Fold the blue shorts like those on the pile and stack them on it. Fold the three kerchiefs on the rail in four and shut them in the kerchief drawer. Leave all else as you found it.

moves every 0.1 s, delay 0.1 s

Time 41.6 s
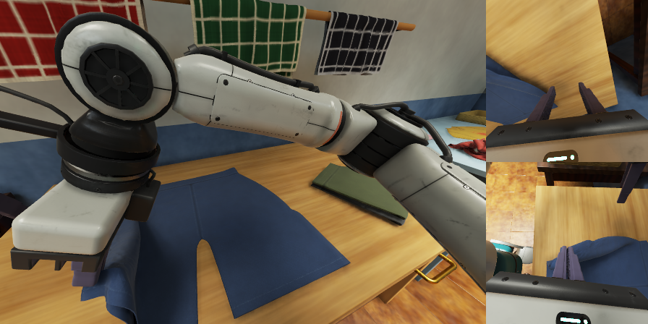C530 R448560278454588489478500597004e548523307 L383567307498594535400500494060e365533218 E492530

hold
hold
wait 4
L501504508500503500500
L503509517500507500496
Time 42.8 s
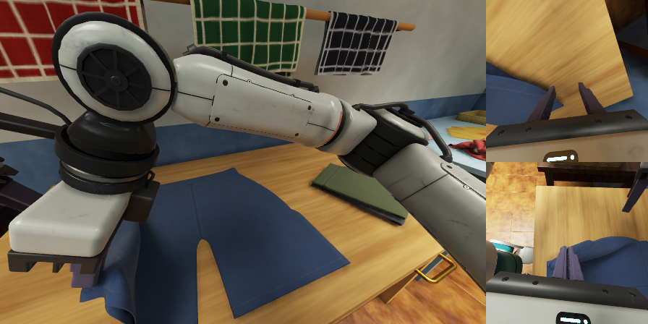C530 R448560278454588490478500598004e548523307 L385573320505594534401500513053e366532225 E492530

L511517534502515500500
L512515533502515500497
L514514532502516500500e510495529
L516513531501516500500
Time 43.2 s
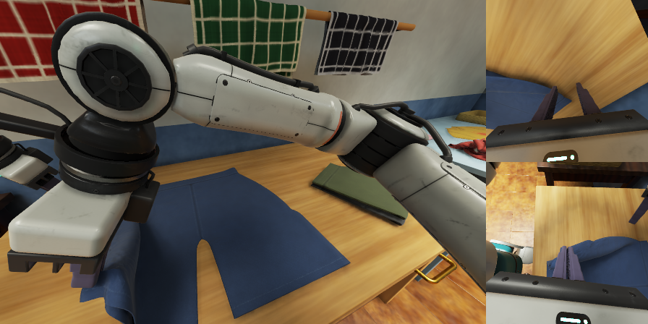C530 R448560278454588490478500598004e548523307 L390581335513593534406500535048e369531237 E492530

L517511530500515501500
L517511528499515501500
L517511527499515501500
L518510526499515502497
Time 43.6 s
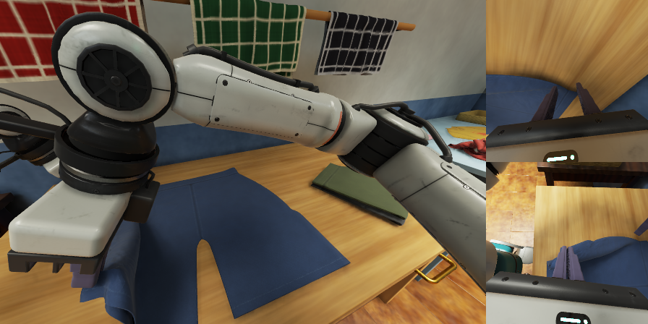C530 R448560278454588490478500598004e547523307 L397586348520594529418500557048e375530252 E492530

L520509526499515502500
L520508525499515502500
L516506519499512502500
L512504513499508501500
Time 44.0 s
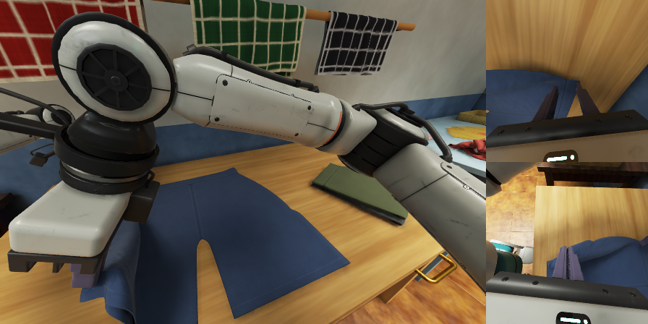C530 R448560278454588490478500598004e547523307 L406590359524595521433500574045e386531268 E492530

L506501507500504501500
hold
hold
hold
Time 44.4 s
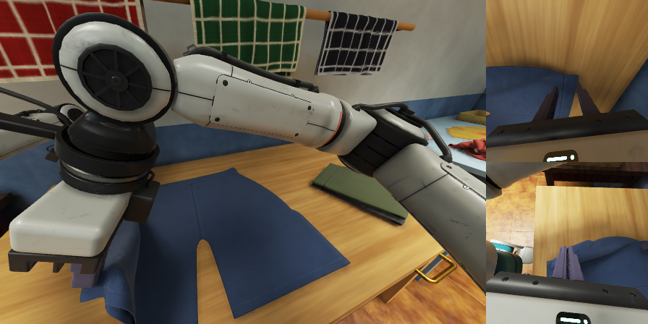C530 R448560278454588489478500597004e548523307 L408590361524595519437500578045e392532273 E492530

L500500500
hold
L500501500
hold
L500502499
L500504499
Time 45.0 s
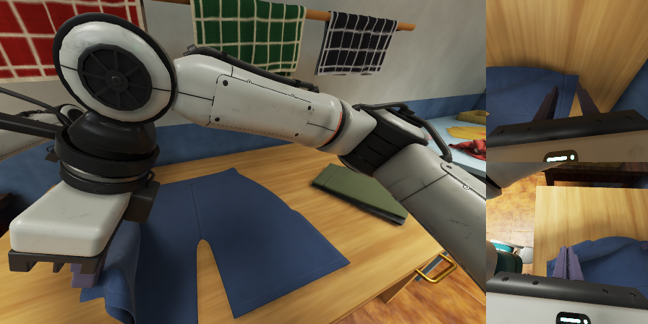C530 R448560278454588489478500597004e548523307 L408591361524595520437500577045e392532273 E492530

L500505499
L501504499
L501504500
L501504500
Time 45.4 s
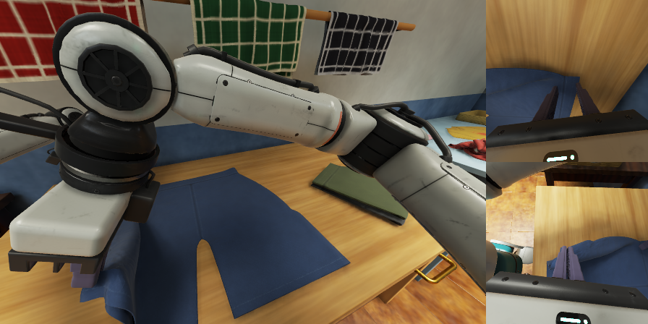C530 R448560278454588489478500598004e548523307 L408592361524595520437500577045e391533272 E492530

L501504500
L500504499
L500504499
L500504500
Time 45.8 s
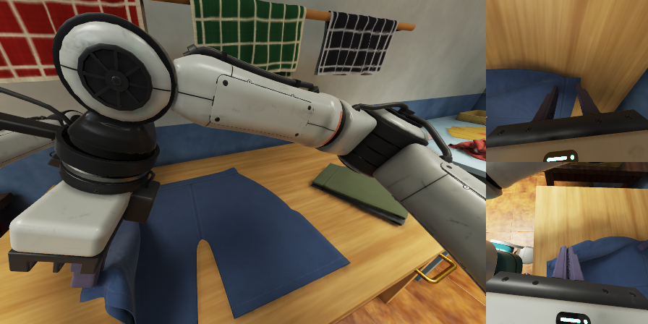C530 R448560278454588489478500598004e548523307 L408594361524595520437500577045e391534272 E492530

L500505500
L500505500
L500504500
L500504500
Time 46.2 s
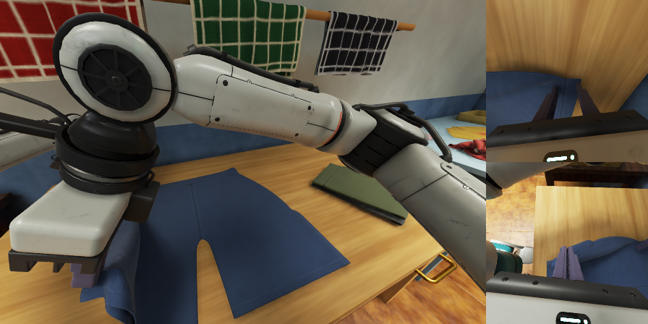C530 R448560278454588489478500598004e548523307 L408596361524595520437500577045e391535272 E492530

L500504500
L500505500
L500500500
hold
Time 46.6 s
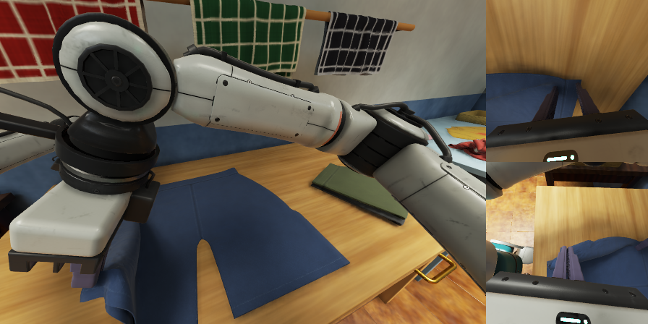C530 R448560278454588490478500598004e547523307 L408597361524595520437499577045e390535272 E492530

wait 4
L500501500
hold
L500502500
L500503500
L500503500
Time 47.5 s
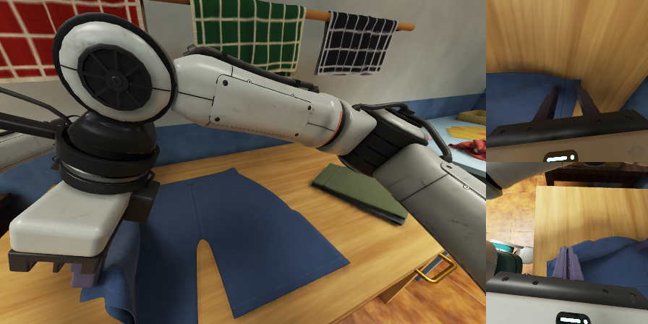C530 R448560278454588490478500597004e547523307 L408597361524595520437499577045e390535272 E492530

L500504500
L500504500499500499496
hold
L501504499500500500492
hold
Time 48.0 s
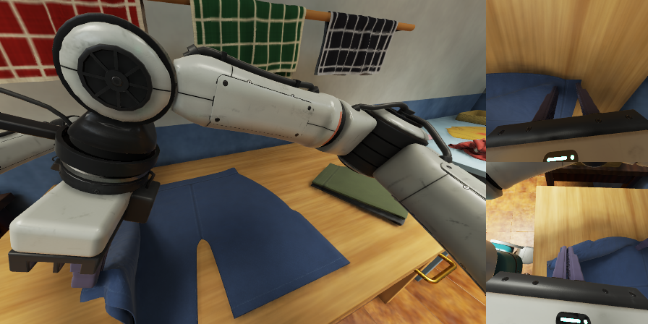C530 R448560278454588490478500597004e547523307 L408597361524595520437500577037e391536273 E492530

L501504498499500500496
hold
L501505498499500500497
hold
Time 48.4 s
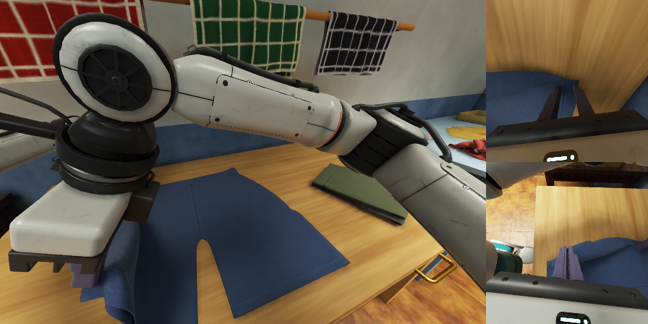C530 R448560278454588490478500598004e547523307 L409597361524595520437499577031e390535272 E492530

L501504498499500499496
L501504497
L501505497499500500496
hold
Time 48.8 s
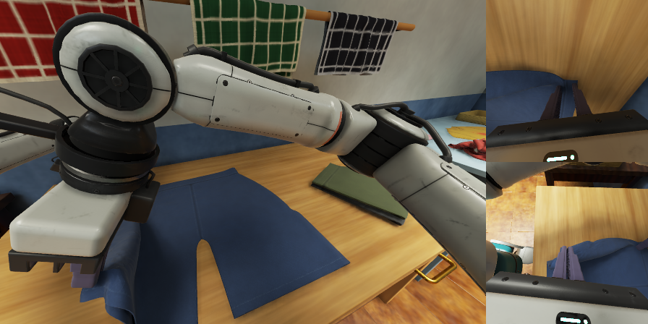C530 R448560278454588490478500597004e547523307 L409597360524595520437500577023e389535271 E492530

L501505498499500500496
L501505498
L501505498499500500495
L501505497
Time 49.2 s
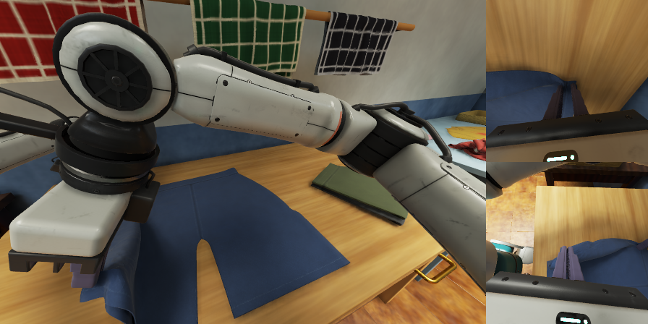C530 R448560278454588490478500598004e547523307 L410597360524595520437499577016e389535271 E492530

L501505497499500500492
L501504498499500500492
L501504498499500500495
hold
